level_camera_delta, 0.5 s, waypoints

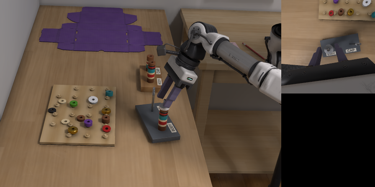R 117 738 1175, -40 91 -12, -31 -1 95, 41. Base. Camera 866, 3 52 85, 100 -6 0

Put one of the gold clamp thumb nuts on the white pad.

R467458516501529488497
